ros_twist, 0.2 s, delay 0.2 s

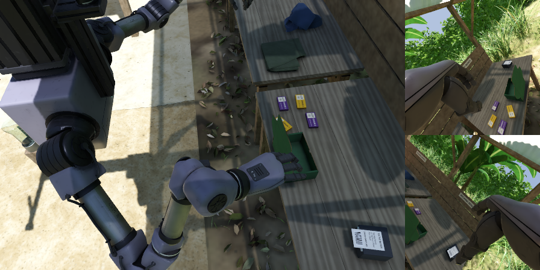R 520 -284 699, 39 17 -91, 82 38 42, 96, tips 15 -12 123, 26 105 124, 5 106 125, -16 106 122, -40 102 103. L 573 559 648, 25 -23 -94, -69 64 -34, 39, tips 15 -20 124, 23 -74 125, 5 -74 125, -13 -74 122, -34 -75 110. Base. Camera 395 -608 1346, -4 59 -81, 99 -7 -11

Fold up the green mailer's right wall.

right_twist: {linear: {x: 0.000, y: 0.000, z: 0.000}, angular: {x: 0.00, y: 0.00, z: 0.00}}
right_gripper: {position: 0.096}
right_thumb: {thumb_x: 0.000, thumb_y: 0.000, thumb_z: 0.000}
right_index: {index_x: 0.000, index_y: 0.000, index_z: 0.000}
right_middle: {middle_x: 0.000, middle_y: 0.000, middle_z: 0.000}
right_ring: {ring_x: 0.000, ring_y: 0.000, ring_z: 0.000}
right_little: {little_x: 0.000, little_y: 0.000, little_z: 0.000}
left_twist: {linear: {x: 0.000, y: 0.000, z: 0.000}, angular: {x: 0.00, y: 0.00, z: 0.00}}
left_gripper: {position: 0.039}
left_thumb: {thumb_x: 0.000, thumb_y: 0.000, thumb_z: 0.000}
left_index: {index_x: 0.000, index_y: 0.000, index_z: 0.000}
left_middle: {middle_x: 0.000, middle_y: 0.000, middle_z: 0.000}
left_ring: {ring_x: 0.000, ring_y: 0.000, ring_z: 0.000}
left_little: {little_x: 0.000, little_y: 0.000, little_z: 0.000}
cmd_vel: {linear: {x: -0.052, y: 0.082}, angular: {z: -0.24}}
